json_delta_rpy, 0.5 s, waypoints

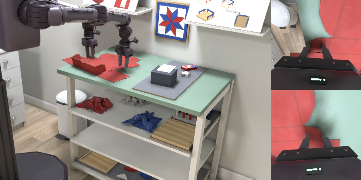R 642 -142 38, 0 7 -100, 4 -100 -7, 42. L 625 167 14, 0 -7 -100, 6 -100 7, 41. Base. Camera -592 -1503 730, 64 64 -42, 72 -69 4

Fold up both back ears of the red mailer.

{"right": {"position": {"x": -3.5, "y": 52.1, "z": 16.3}, "rotation": {"roll": 0.8, "pitch": 0.1, "yaw": 0.2}, "grip": 0.36}, "left": {"position": {"x": 0.6, "y": -3.7, "z": -0.7}, "rotation": {"roll": -1.0, "pitch": -0.1, "yaw": -0.6}}, "base": {"forward": 0.1, "left": 0.4, "turn_left": 0.0}}
